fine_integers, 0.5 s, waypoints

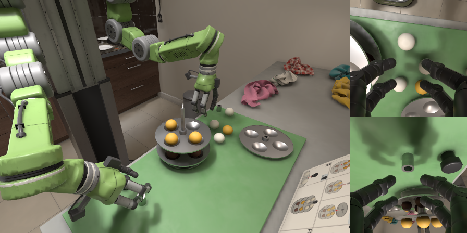R 560 -164 91, 0 62 -79, -100 1 0, 35, tips 19 -26 147, 18 25 147, -18 25 147, -18 -25 147. L 497 226 125, -1 -1 -100, -11 99 0, 37, tips 19 26 146, 18 -26 147, -18 -27 147, -18 26 147. Base. Camera 852 -306 503, -59 60 -55, 73 68 -3
56026,-16370,9128,-18307,18469,6318,3492,1858,-2573,14682,1842,2519,14671,-1842,2532,14669,-1842,-2541,14671,49715,22593,12494,1658,-31267,82,3661,1875,2616,14628,1842,-2645,14699,-1842,-2675,14668,-1842,2614,14670,0,0,0

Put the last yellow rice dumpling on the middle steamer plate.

56077,-16363,9088,-18311,18467,6336,3511,1857,-2581,14687,1842,2542,14700,-1842,2565,14677,-1842,-2564,14705,58384,27603,8664,1015,-31449,16,3600,1875,2571,14701,1842,-2637,14705,-1842,-2725,14649,-1842,2613,14678,14,12,2
